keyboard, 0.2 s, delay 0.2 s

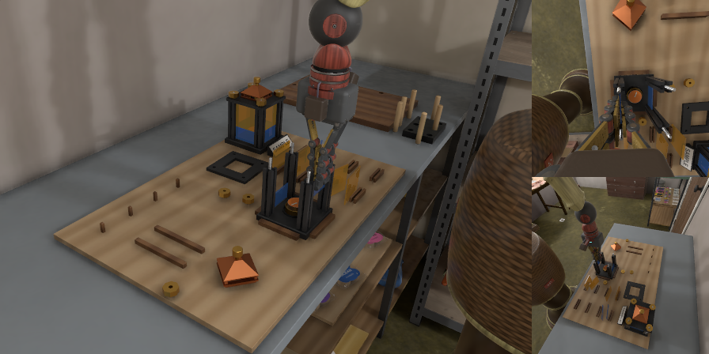R 116 427 750, 1 100 0, -83 0 55, 2. Camera 546, 2 50 87, 100 -5 0

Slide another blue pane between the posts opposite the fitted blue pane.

> f15 x2
